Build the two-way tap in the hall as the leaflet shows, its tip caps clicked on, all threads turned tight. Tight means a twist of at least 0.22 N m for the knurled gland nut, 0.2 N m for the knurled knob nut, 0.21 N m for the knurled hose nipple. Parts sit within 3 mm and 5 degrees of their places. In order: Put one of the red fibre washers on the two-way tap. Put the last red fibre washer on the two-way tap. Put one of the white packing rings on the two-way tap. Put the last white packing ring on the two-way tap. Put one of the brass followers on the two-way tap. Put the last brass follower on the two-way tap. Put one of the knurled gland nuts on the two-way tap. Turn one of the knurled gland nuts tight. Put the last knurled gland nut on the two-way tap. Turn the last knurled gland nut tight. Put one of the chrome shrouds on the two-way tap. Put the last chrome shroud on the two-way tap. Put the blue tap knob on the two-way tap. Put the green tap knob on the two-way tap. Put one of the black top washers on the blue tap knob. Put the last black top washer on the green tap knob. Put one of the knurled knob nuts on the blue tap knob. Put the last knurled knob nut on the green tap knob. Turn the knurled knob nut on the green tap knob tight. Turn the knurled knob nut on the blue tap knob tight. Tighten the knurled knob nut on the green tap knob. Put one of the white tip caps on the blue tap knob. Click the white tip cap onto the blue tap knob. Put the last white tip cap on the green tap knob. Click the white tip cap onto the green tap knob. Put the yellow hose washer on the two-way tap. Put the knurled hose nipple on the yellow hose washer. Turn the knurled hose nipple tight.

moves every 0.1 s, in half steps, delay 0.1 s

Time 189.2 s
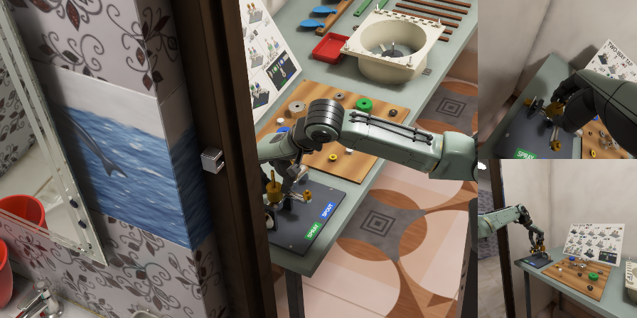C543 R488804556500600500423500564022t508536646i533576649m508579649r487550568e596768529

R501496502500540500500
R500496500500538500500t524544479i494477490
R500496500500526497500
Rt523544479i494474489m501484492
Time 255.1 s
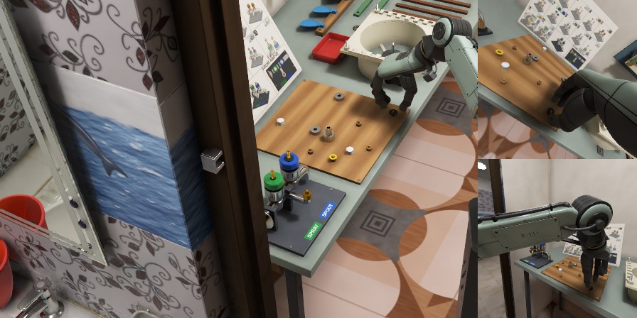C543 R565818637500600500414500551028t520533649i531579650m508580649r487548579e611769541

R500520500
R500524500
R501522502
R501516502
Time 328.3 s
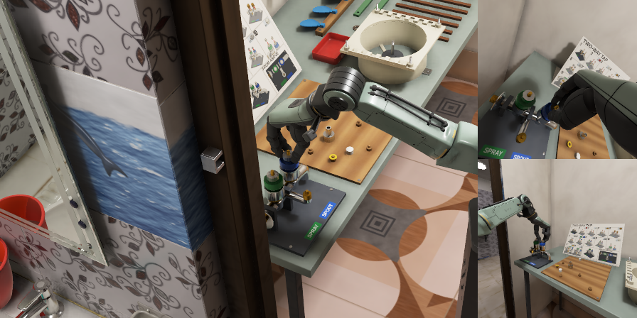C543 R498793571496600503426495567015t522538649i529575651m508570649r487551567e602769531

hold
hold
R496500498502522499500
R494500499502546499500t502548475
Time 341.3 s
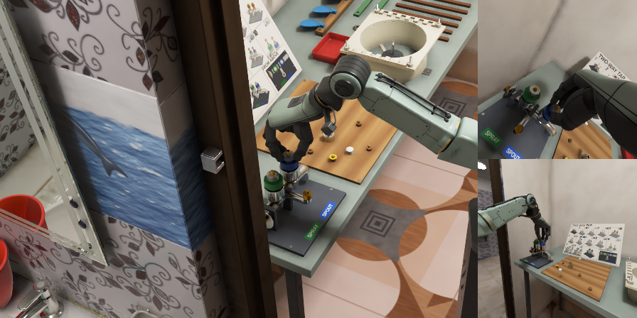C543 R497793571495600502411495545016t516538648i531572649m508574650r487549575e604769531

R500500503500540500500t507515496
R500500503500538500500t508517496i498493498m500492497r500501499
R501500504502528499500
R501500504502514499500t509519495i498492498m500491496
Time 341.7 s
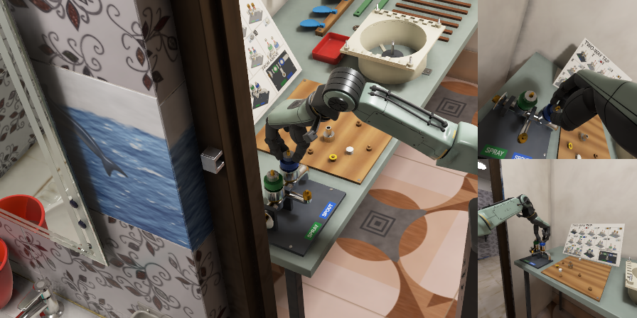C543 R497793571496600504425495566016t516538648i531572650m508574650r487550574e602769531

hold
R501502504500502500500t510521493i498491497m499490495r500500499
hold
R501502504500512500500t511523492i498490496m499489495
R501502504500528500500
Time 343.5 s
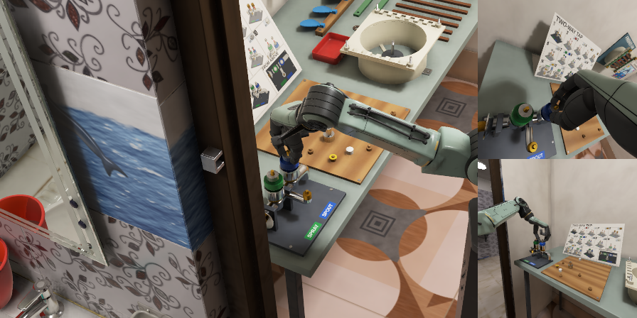C543 R498793571497600505461494592014t517538648i531573650m507569648r487551571e594768530

hold
Rt514537483i496479491m500488494r500500499
Rt513536485m500490495
Rt506518495i497490497m500495498
Rt500499500i501500500m500501500r500500501
hold
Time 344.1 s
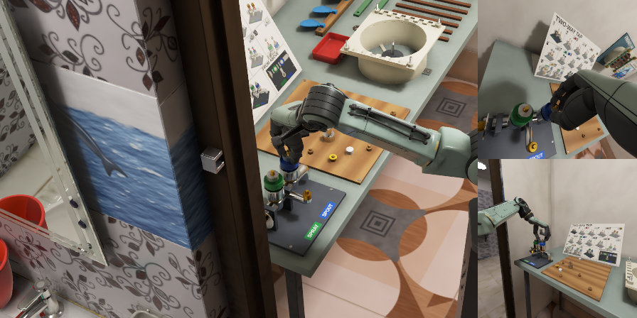C543 R498793571498600505461494592015t517537648i532574650m507569647r487551570e594768530

Rt501500500i500501500m500501500
Rt501500500m500501500
Rt501500500i500502500m500502500
Rt502496500i500506500m500506501r500500501
Rt503493500i499507500m501512502r500498504
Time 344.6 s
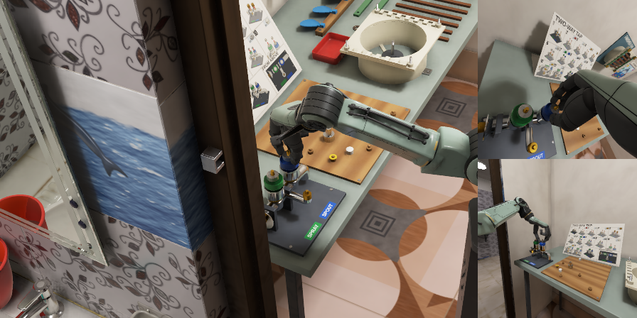C543 R498793571498600505462494592019t516535648i532576650m507571647r487551571e594768530

Rt504494500m501513502r500499506
Rt503495500i499502500m501506501r500499506
Rt503498501m501500501r500499504
Rt501500501r500499503
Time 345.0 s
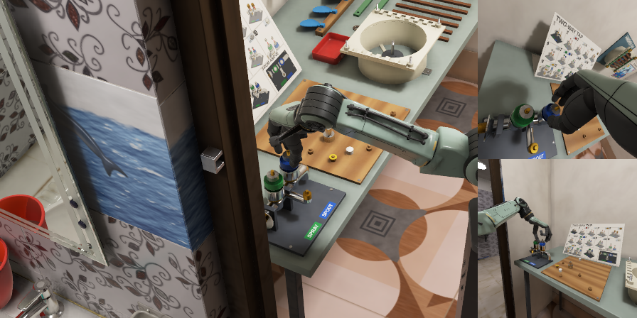C543 R497793571498600505462494592035t520528648i531582650m508583649r487549577e594768530

Rt499502500m500499500
Rt499503500
hold
Rt499502500
hold
R500500500500488500500t499502499
R500500500500470500500
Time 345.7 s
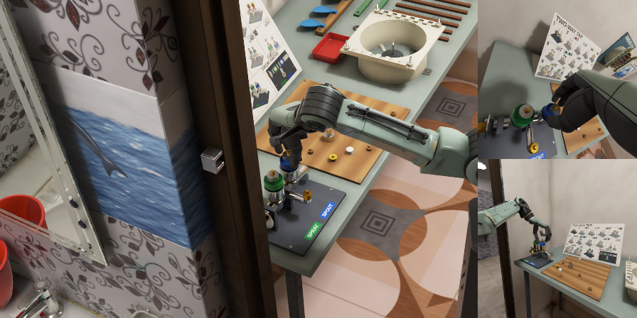C543 R497793571498600505462494592033t520530649i531582650m508582650r487548579e594768530

R501500502500452500500
R503500500500440500500
R503498500500434500500
R501498502500434500500
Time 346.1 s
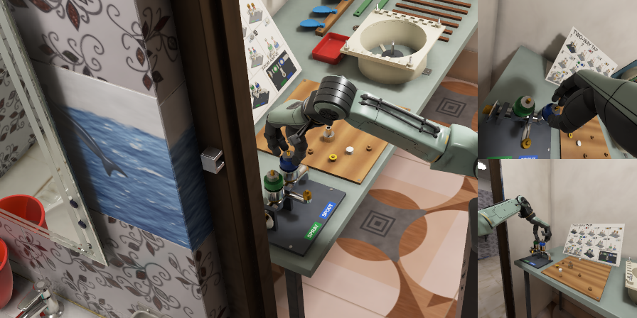C543 R497793571497600504433495574031t519531648i531582650m508582650r487548579e600769531

R501500502498436501500t500499501
R500500500498438501500
R500500503500438503500
R500500503498434501500
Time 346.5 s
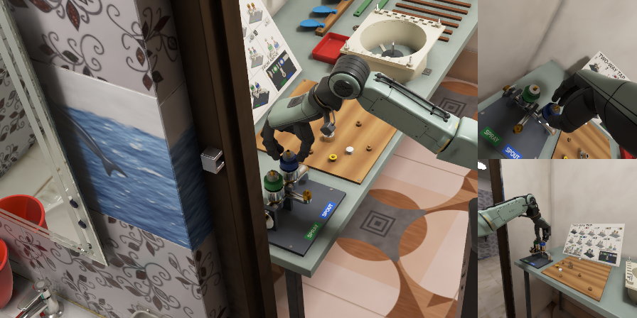C543 R497793571496600502406495533032t519530649i531582650m508582650r487548579e603769532

R501500502500432500500
R500500500500430500500
R500500500499428498500
R498500501499428498500
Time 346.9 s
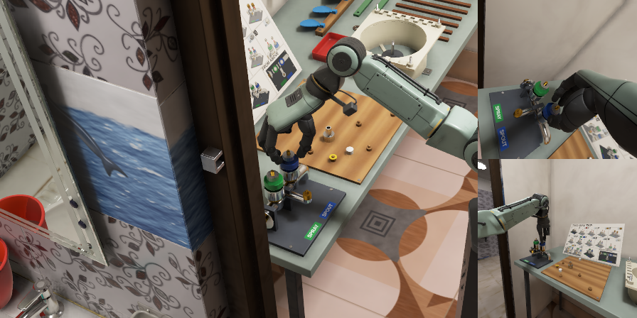C543 R497793571494600500402494481032t519530649i531582650m508582650r487548579e597768538

R500500503499436498500
R501500502497452500500
R500498500497476500500
hold
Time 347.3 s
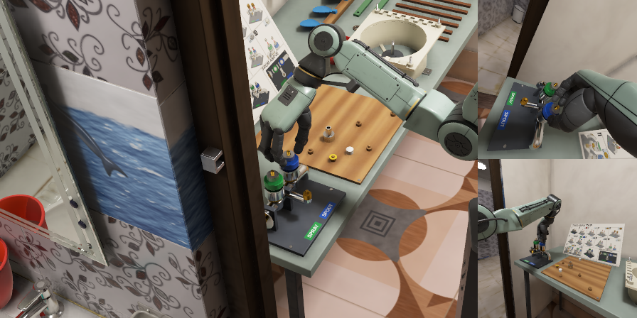C543 R497793571495600497423494437033t519530649i531582650m508582650r487548579e586763548

hold
hold
Rt500504500i500497500m500497500
Rt500507500i500494500m500495500
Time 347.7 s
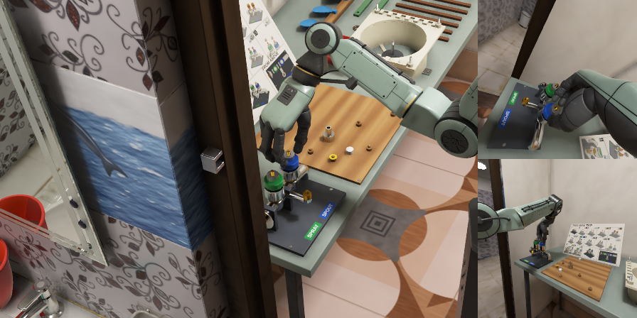C543 R497793571495600496423494437032t519531649i531582650m508582650r487548579e586763548

hold
Rt500506500i500494500m500495500
Rt500503499i500494500m500495500
Rt500501499i500499499m500495500
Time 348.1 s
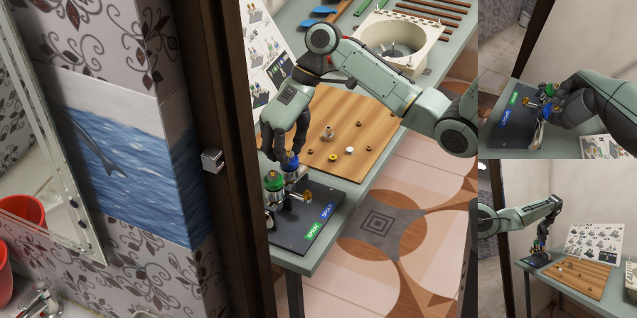C543 R497792571496600496423494437020t519536650i531576651m508576650r487548579e586763548

Rt501508498i499496499m500498499
Rt503527491i498487495m499490495r500500498
Rt506544481i496478492m499483491r500500496
Rt507550474i496474489m499478488
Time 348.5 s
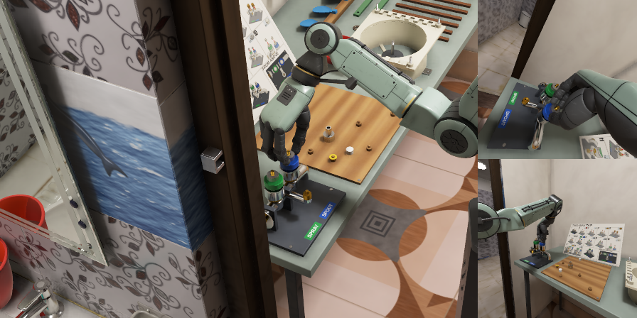C543 R497793571496600496423494437017t519537649i531574650m508573649r487548579e586763548

R499500498500506500500t508548475r500500496
R499500498502520499500i494476490r500500497
R499500496502532499500i492480491r500500497
R499500496501538502500m495477488r500501497
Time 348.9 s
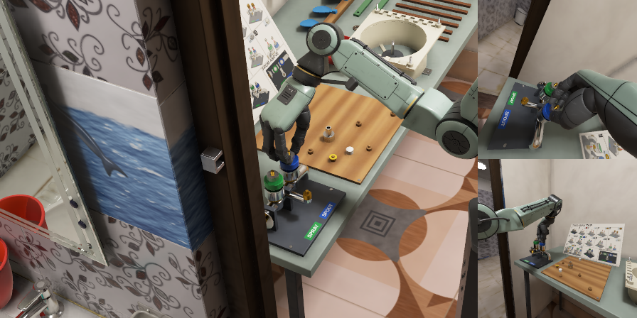C543 R497793572496600497419495442014t518540648i535570649m512574649r487548574e587764547

R499502498501540502500
R496500501500540500500t514548475m496475487r500501497
R495500504500538500500
R495500504501540502500t519547475r500501498
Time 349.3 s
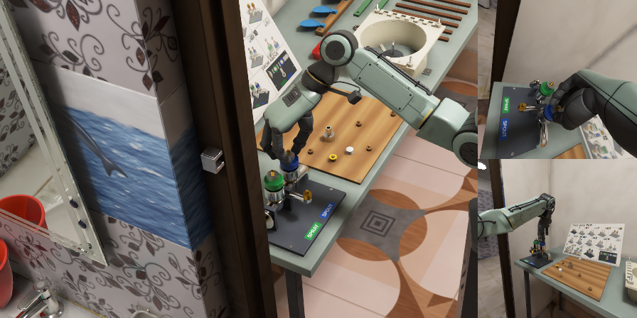C543 R498793571495600498406495467012t510541647i532568648m507575649r487549570e594767541

R495500504501540502500
R492500503501540502500t521546476i494481492m504478489r500502498
R491500504502542499500
R492500503502540499500t523546476i493480491m501476488
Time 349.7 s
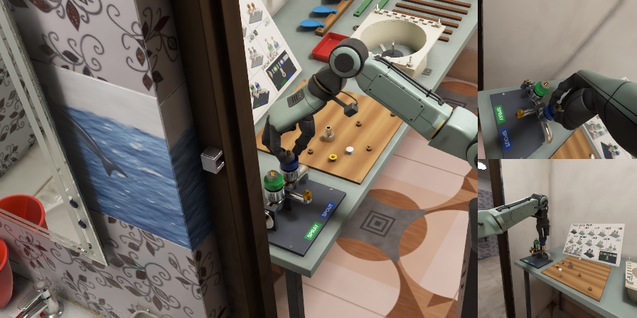C543 R498793571494600499400494495010t509542647i534568649m506574649r487551568e600768536

R498500497502532499500i492477489
R499500496503518500500t523547474m494477487
hold
R498500497500502500500
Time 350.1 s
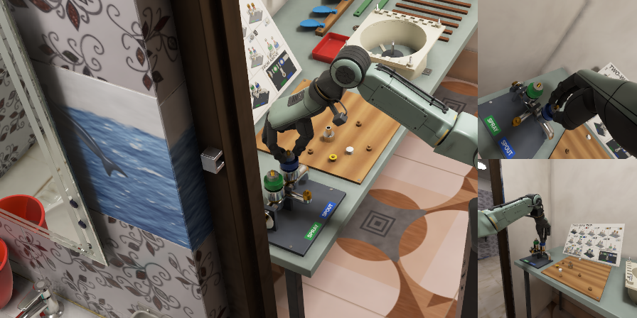C543 R497793572495600501402494517011t511541647i536569649m513574649r487552567e602769534

Rt524548474i490477489m493475487
Rt517531488i493485494m495484492
Rt503506499i501495499m499497499
Rt497501499i508496499m502502501
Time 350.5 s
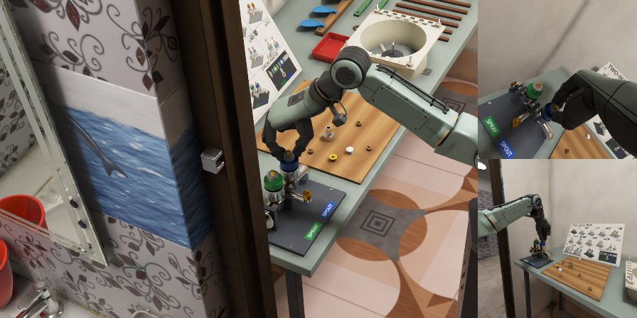C543 R497793572494600501402494518014t514539648i528574650m511572648r487552567e602769534

Rt497501499m502503501
Rt499501499i501498499m501503500
Rt501501499
Rt501498499i501503499m501504499
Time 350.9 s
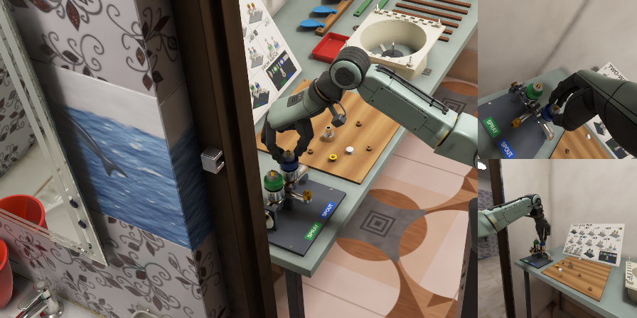C543 R497793571494600501402494518017t510537648i536572650m513575649r487552567e602769533

Rt506494500i499508499m500508500r500498505
Rt509491501i497510500m498510500r500498506
Rt507494502i497507501m497505501r500499506
Rt503498501i496503501m496500501r500499507
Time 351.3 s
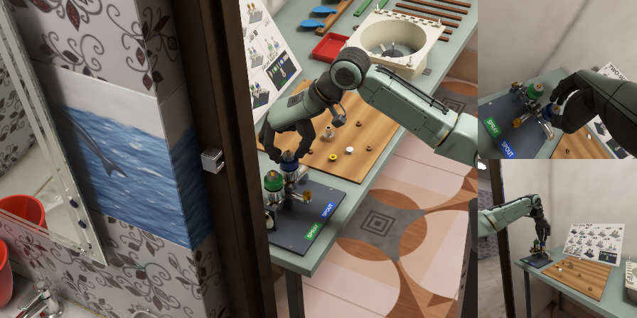C543 R497793571495600501402494518033t517530648i534580649m512585649r487550572e602769533

R501500502t501501501m497497501r500499506
Rm498497500
Rt501501500r500499502
hold
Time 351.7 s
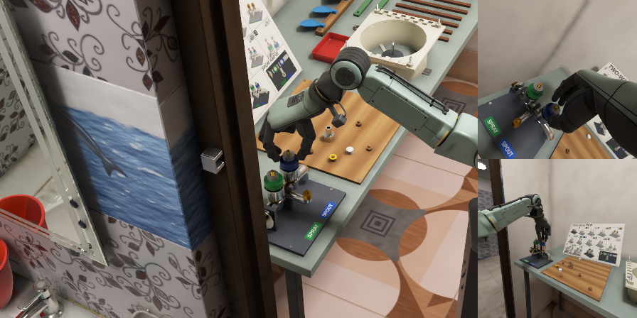C543 R497793571495600501402494518033t519530649i531582650m508583650r487549579e602769533

Rr500500501
R500494500
R500478500
R496464495500496500500
R489462481500484500500
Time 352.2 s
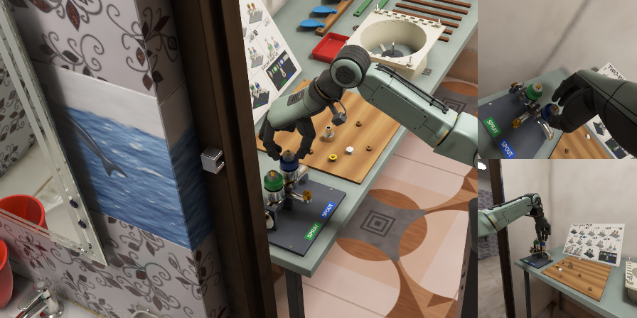C543 R497790571495600501402494518032t519531649i531582650m508582650r487548580e600768534

R479470468500472500500
R475486459500468500500
R471498454499466498500
R470506453499466498500
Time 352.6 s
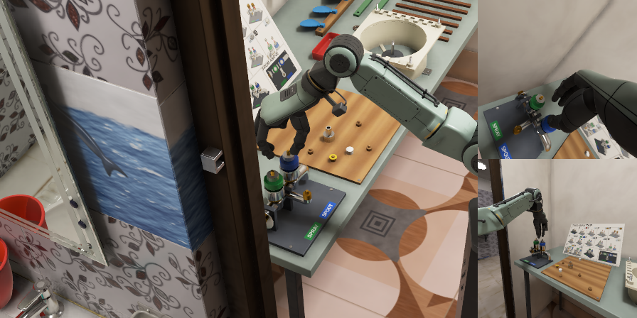C543 R493785563494600500400495497032t519531649i531582650m508582650r487548580e594767536

R472512459500472500500
R486528478500486500500
R495534494498496501500
R502532499
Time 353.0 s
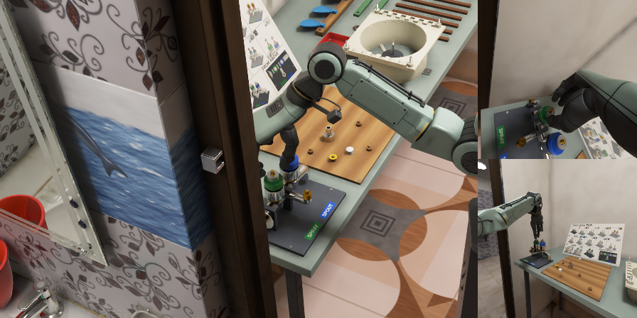C543 R488788556495600500402495481032t519531649i531582650m508582650r487548580e592767537

R501522502
hold
hold
Rt500501500m500499500
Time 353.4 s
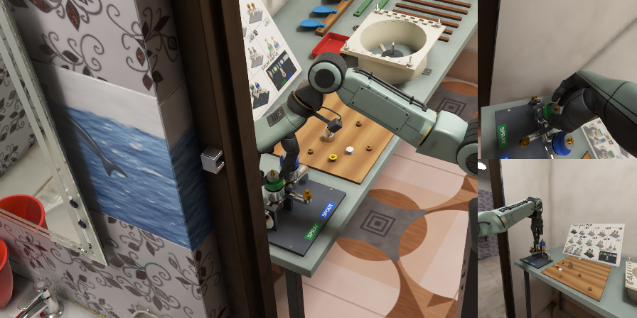C543 R488793556495600499402495480032t520530649i531582650m508582650r487548580e593767536

Rt500505500i500496500m500496500
Rm500495500
Rt500505500i500496500m500495500
Rt500505500i500496500m500495500
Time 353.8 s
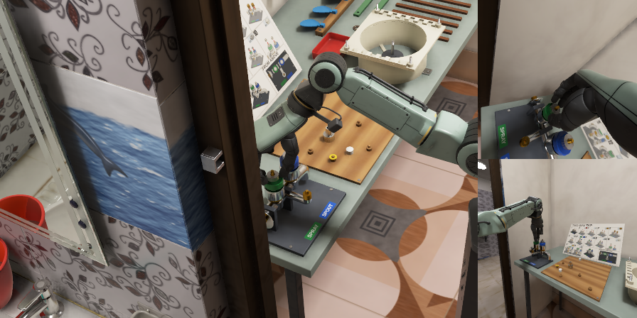C543 R488793556495600499402495481025t520534649i531578650m508578650r487548580e593767536

Rt500505500i500496500m500495500
Rt500505500i500496500m500495500
Rt500500499i500495500m500500499
Rt500507498i499498499m500497498
Rt502526491i498490496m499488494r500500497
Rt505542482i497483493m499480491r500500496
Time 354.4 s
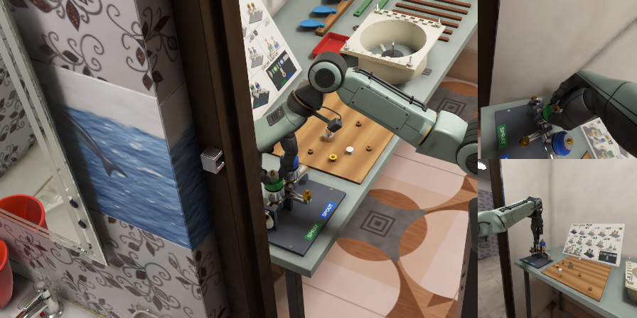C543 R488793556495600499402495481018t519536649i531573650m508574649r487549580e593767536

Rt507550475i496477491m499477489
Rr500500496
R500502497500512500500m496477488
R501502494501528502500i495478490r500500497
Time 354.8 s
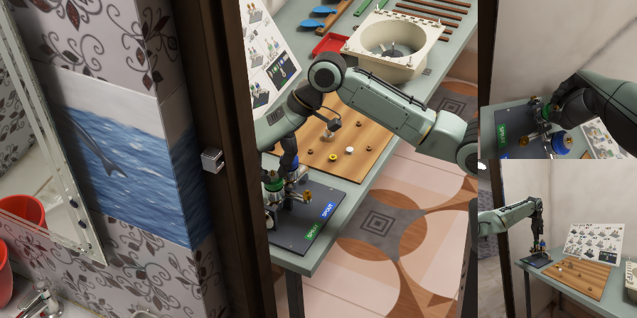C543 R488793557496600499402495482016t521537649i532573650m512572649r487549575e594767536

R500500497501536502500m497479489r500501497
R497500500500538503500t509548475i496477490m504484492r500501497
R496500501500538503500
R494500499500538500500i494475489r500501497
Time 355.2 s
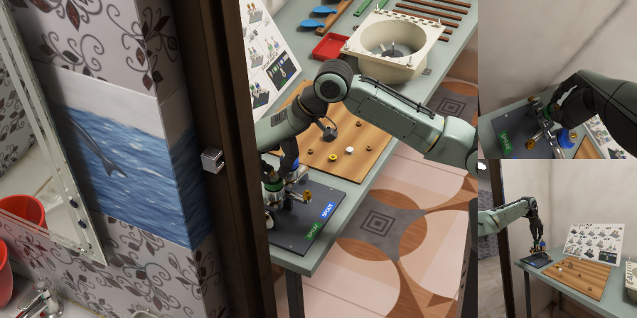C543 R489793557495600500401495509010t516541648i534573649m505567648r487550571e598768532

R495500496500538500500
R495500496501538502500t510545476i491479491m500482489
R493500498500538500500r499501499
R493500500502540499500
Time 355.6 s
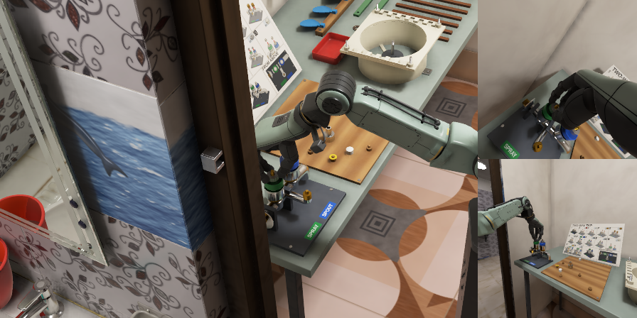C543 R489793556495600501406494533009t512543647i535572649m505569648r487550568e599768531

R494500505502540499500
R495500504500538500500i495478491m505484492
R497500502502526499500
R498498501502512499500
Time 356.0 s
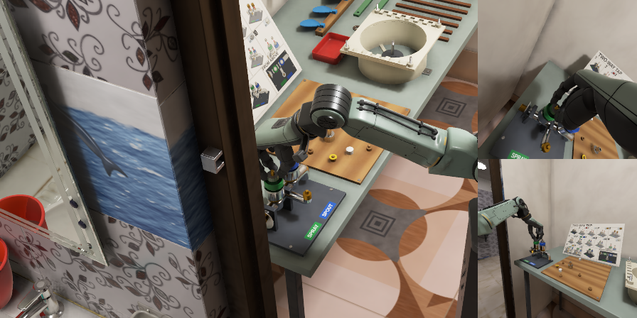C543 R488793556495600503420494560007t507544646i531572649m503567647r486551568e597768529

hold
R497500500
Rt517537483i497480492m502486493
Rt507516495i499492497m501494497
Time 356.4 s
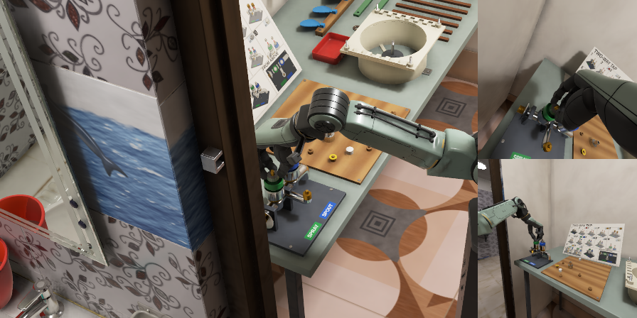C543 R488793556495600503422494562007t507544646i531572649m504567647r486551568e597768529

Rt500499500i499500500m499500500
R497500500i499501500m499501500
Ri499501500m500501500
Rt501500500i500501500
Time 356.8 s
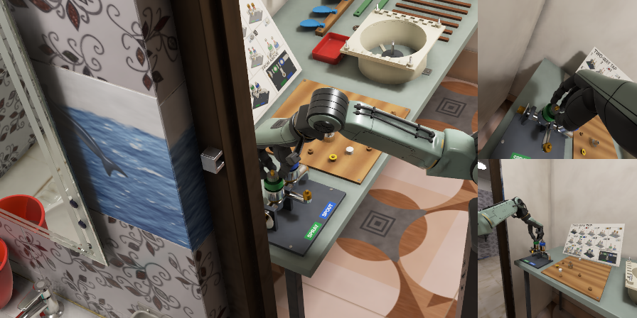C543 R488793556496600503422494562012t506541646i531574649m504569648r486551568e597768529

Rt501499500i500503500m500502500
Rt504493500i500507500m500507500r500499502
Rt510488501i499512500m500514501r500499506
Rt514488502i499508500m503510501r501497508
Rt509495502i500502500m503504501r501498508
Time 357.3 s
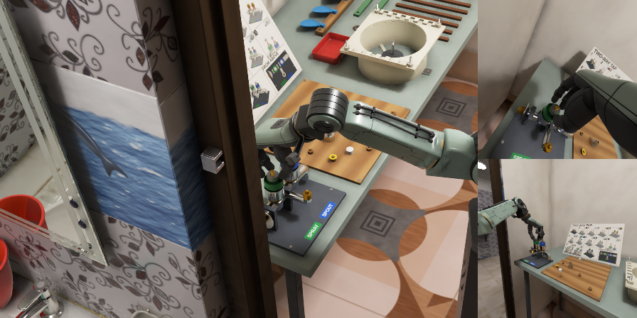C543 R488793556496600503422494562026t510534646i531581649m504577648r486550570e597768529

Rt503500501m503500501
Rt500502501i500497501m502500501r500500503
Rr500500502
hold
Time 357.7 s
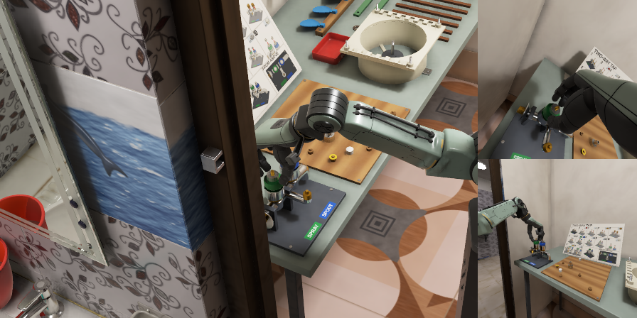C543 R488793556496600503422494562034t519530649i531583650m508582650r487548579e596768529

R500498500t500501500i500498500m500499500
R500484500t500505500i500495500m500496500
R501466502t501508498i500495499m500496499r500500499
R502456526t502522494i499489497m500490496r500500497
